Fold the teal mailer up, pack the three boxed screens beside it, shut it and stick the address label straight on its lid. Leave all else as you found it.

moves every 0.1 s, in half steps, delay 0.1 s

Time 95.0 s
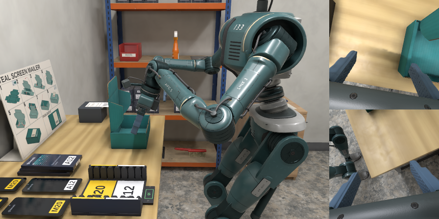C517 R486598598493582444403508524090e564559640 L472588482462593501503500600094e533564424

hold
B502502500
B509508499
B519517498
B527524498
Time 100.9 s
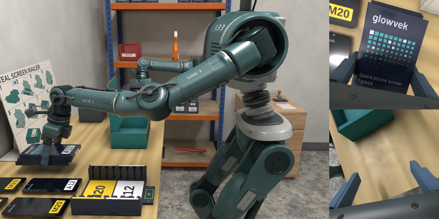C517 R467599583493582444404508525090e546559624 L404603458469595500500500600083e493552434

L504438500500502500500
R501502494500498500500 L536462502500516500500
R498506488499496502500 L566488503500530500500
R497506486501496503500 L584502503501536498500
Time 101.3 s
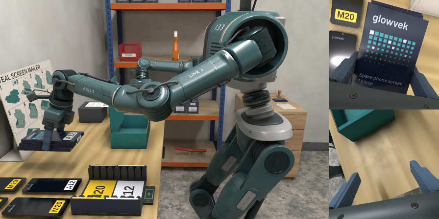C517 R467599582493582444403508524090e545559623 L409593458469595502508500600083e493550427

R499506487502496501500 L585500504501538498500
R499506487500496500500 L585500506501538498500
R498506488499496502500 L585502504501538498500
R498506488499496502500 L585502504501536498500
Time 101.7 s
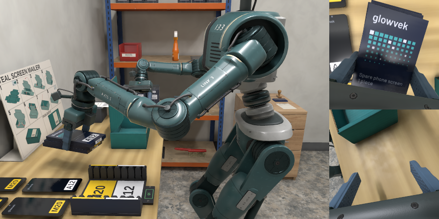C517 R466600579494582444402507521090e544560622 L430593459471595512539501592083e506558410

R499506487501496503500 L583500505501536498500e542504448
R499506487501496503500 L583498505501536498500
R499506487 L585500504501538498500
R498506488500496500500 L585500504501538498500
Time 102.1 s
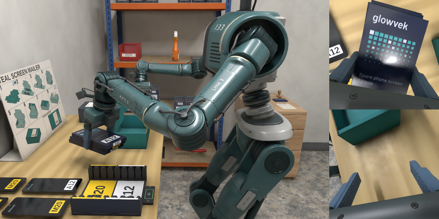C517 R466602576494583444402505518090e544561621 L446593460475595518559501581083e513558402

R498506488499494502500 L580500506503536499500
R498506488 L567500516503536499500
R499506487501496503500 L552500525501538498500
R497506486 L540502533501538498500
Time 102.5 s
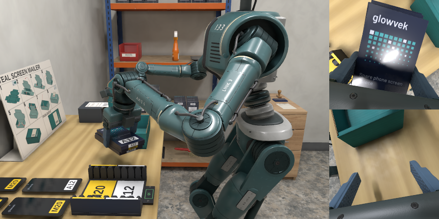C517 R466603573495582444401504514090e542563619 L463593463482595525581500558083e521558394

R497506486500496500500 L532502536500536500500
R498506488500496500500 L529502539500536500500
R498506488501496503500 L528500541502536501500
R499506487499496502500 L529500539503536499500
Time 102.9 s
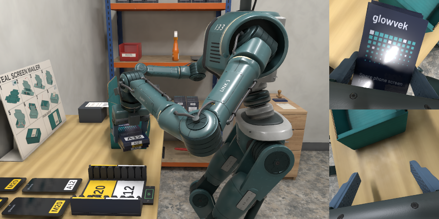C517 R465605570496583444401503512090e541564618 L470594472489595529594500534083e519559397

R499504487499496502500 L529500539500536500500
R498506488502496501500 L525502543500534500500
R498506488502496501500 L523502553500530500500
R499506487499496502500 L515502572500520500500
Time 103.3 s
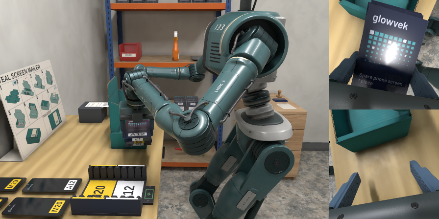C517 R465606567497583444400502508090e540565617 L475594482497595531600500508083e515561402

R499506487499496502500 L506502592500512500500
R498506488499496502500 L502502601500508500500
R497504488499496502500 L499500602502508501500
R499506487501496503500 L496500601502506501500
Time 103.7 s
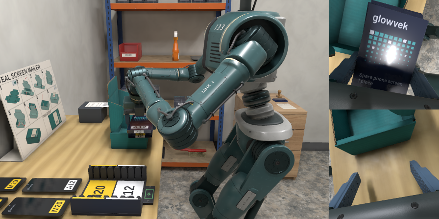C517 R465607565498583444400501506090e539566616 L476595500500595530600500501083e507564415

R499506487502496501500 L488502597502504501500
R498506488500496500500 L466502583
R498504488499496502500 L449500567
R500504491 L462500538
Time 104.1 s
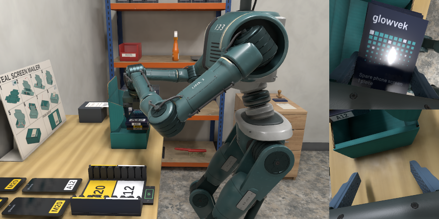C517 R465608562499583444400500503090e538567614 L471596520501595531600500498083e500564434

hold
hold
L499498497500500500500
hold
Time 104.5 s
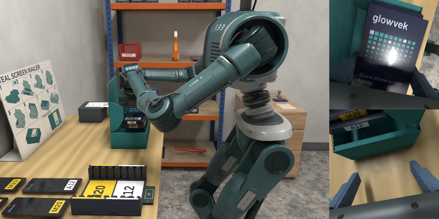C517 R465608561499583444400500502090e538567614 L468596523500595531600500499083e498562439

hold
R501504487 L491502500500500500506
R500510474 L483506504
R499514467 L481506505
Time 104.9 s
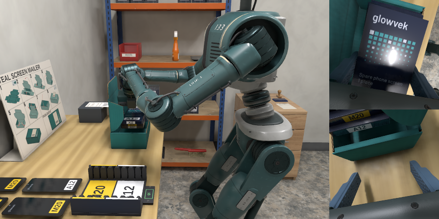C517 R465610559499583444400500502090e537568612 L466596523501595531600500498083e498562440

R498510469 L481510503
R501506478 L488528502
R501502487 L496550500
R499500493 L500562500
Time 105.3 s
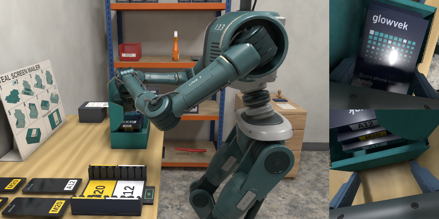C517 R465611554499583444400500502090e536570610 L463603524501595531600500498084e499563442

R498500495 L500558500
L500538504
R501500498 L500518509500500500506
L500504515
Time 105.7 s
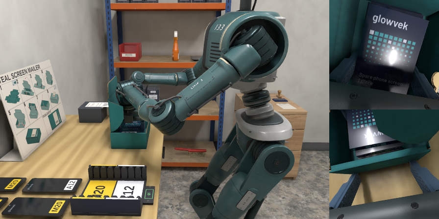C517 R464611553499583444400500502090e536570610 L463612525501595531600500498084e501566443

L501500522
L500498526
L501498527
L501498518
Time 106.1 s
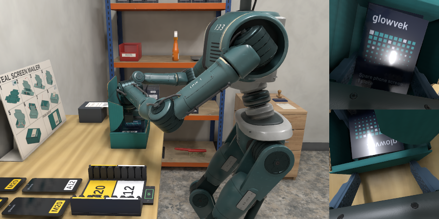C517 R464611553498583444400500502090e536570610 L463612529500595530600500499084e500565447

hold
hold
hold
R499500506 L500500485502500501490
R500498515 L500502470
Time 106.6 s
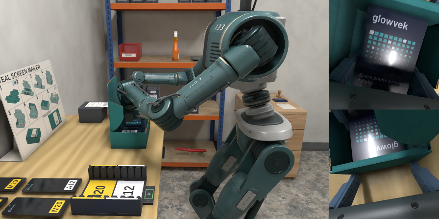C517 R464611553498583444400500502090e536570610 L463612530500595530600500499084e500565448

R501500513 L500508474
L500510491500500500509
hold
R500500500 L501510498498500499510
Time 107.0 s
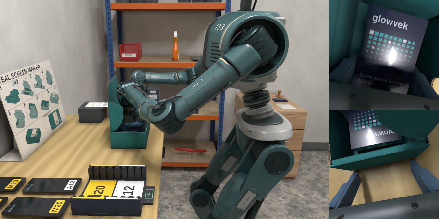C517 R464611555498583444400500502090e536569611 L463613526500595531600500499084e501566444

L501502498500500500507
R497492501 L500494500
R480462502 L500460500
R459428504 L500422500
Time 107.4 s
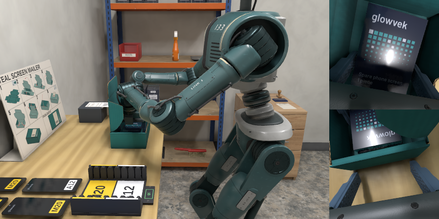C517 R464610555499583444400500502090e536569611 L463613526500595531600500499091e501566444

R444420504498500499500 L501408498
R434430502 L501408498500500500485
R417446501494500499500 L502410496
R406462496491500500500 L503414493501502498480
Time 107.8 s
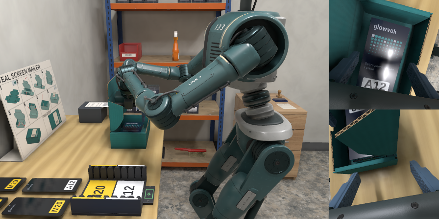C517 R451593556499582443400500502090e520562606 L464592525500595531600501499078e496559443

R401474488493500501500 L500416491503502499500
R406484475495500502500 L500416491504500500483
R439500445 L500416491
R472510418 L499416493503500499493e477454499
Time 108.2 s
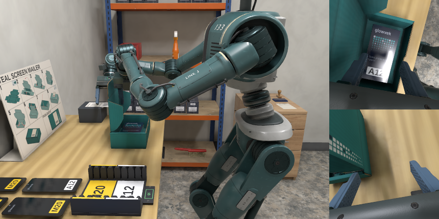C517 R431588552500578438400500501090e504555593 L464574523500594533600500498050e492552443

R491520405 L491412496e469432495
R497526405 L479412498e468420497
R502544409 L467420501e476428511
R505560424 L457438503e484442517
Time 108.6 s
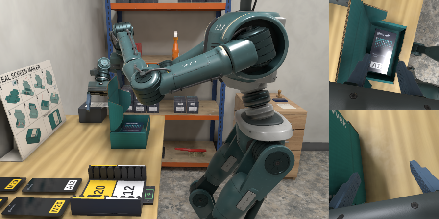C517 R429593531499579438400500501090e502559583 L461554523500594534600500498046e486537443

R506582457 L436468503e490458524
R504590486 L421496501
R502560501 L445506502
hold
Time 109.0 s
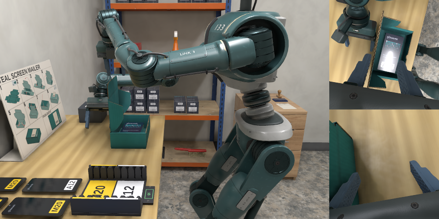C517 R430610523500579438400500501090e503563577 L447549523501594534600499498046e484530448

hold
hold
R501500503 L499530506500500500492
R503500503 L500558511500500500478
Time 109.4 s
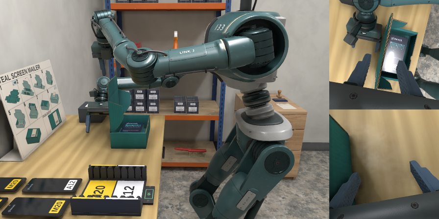C517 R430611523499579438400500501090e503563577 L446549523500594534600500498046e484531448

R504500506 L501568507
R504498506500502500500 L501562503
L500538500
R502500501 L500514500
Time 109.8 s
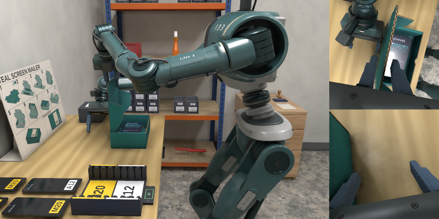C517 R431611525498579438400500502090e504564578 L446563525501594534600500498024e486538447

hold
L502500501500500500488
hold
hold
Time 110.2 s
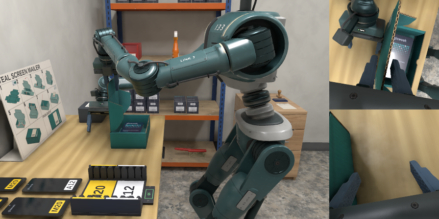C517 R431611525498579438400500502090e505564578 L447564525501594534600500498018e486538447

hold
L500498500500500500487
hold
hold
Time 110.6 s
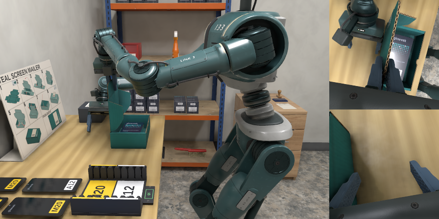C517 R431611525498579438400500502090e505564578 L447564525501594534600500498004e486538447

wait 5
L500498500
hold
hold
L503498499500500515500
L504500500500500530500
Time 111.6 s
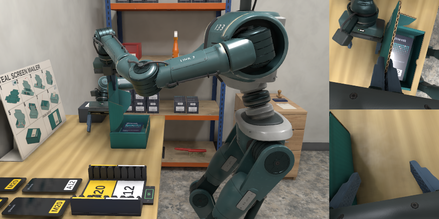C517 R431611525498579438400500502090e504564578 L447563525499594534600501498002e486538447

L505502498502500536500
L504502500499500537500
L503500499499500537500
L503502499502500536500
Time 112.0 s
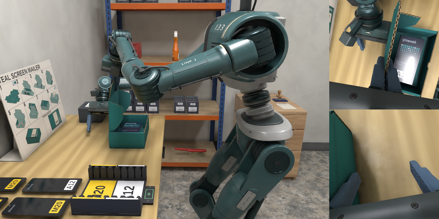C517 R431611525498579438400500502090e504564578 L448563525475590534596528498002e487541441

L503502499501500538500
L504502500499500537500
L503502499501500538500
L503502499501500538500
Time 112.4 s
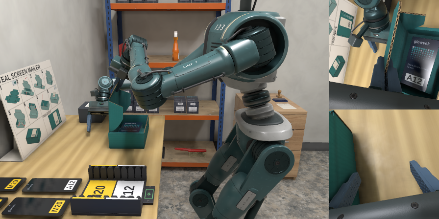C517 R431611525498579438400500502089e504564578 L449564524452580535585552499002e489544436

L502502501499500537500
L502502501499500537500
L502504501501500538500
L503504499501500538500
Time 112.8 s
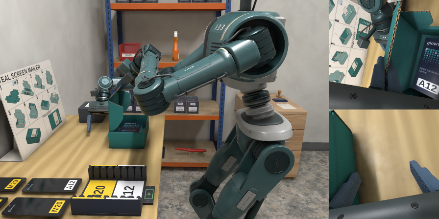C517 R431611525498579438400500502089e504564578 L450565524430562536566575499002e491549432

L502502501499500537500
L500502500500500535500e508514492
L500502500501500538500
L502502501501500538500
